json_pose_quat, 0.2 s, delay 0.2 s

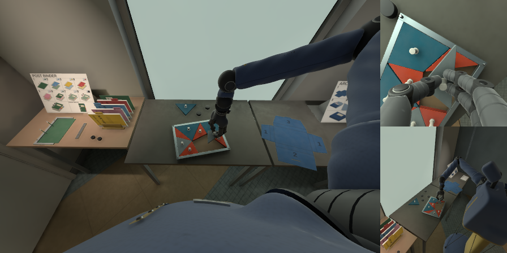R 572 -223 101, 0 0 -100, -86 -50 0, 3, tips 0 -15 177, 15 8 177, -15 13 179. Base. Camera 130 -15 768, 60 -6 -80, -11 -99 0
{"arm": {"position": [0.572, -0.223, 0.101], "rotation": [0.000, -0.867, 0.498, -0.001], "gripper": 0.003, "thumb": [0.000, -0.015, 0.177], "index": [0.015, 0.008, 0.177], "middle": [-0.015, 0.013, 0.179]}, "base": [0.000, 0.000, 0.000]}

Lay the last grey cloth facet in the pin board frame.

{"arm": {"position": [0.564, -0.131, 0.084], "rotation": [0.000, -0.961, 0.278, -0.001], "gripper": 0.000, "thumb": [0.000, -0.012, 0.176], "index": [0.015, 0.009, 0.178], "middle": [-0.015, 0.008, 0.177]}, "base": [0.000, 0.000, -0.001]}
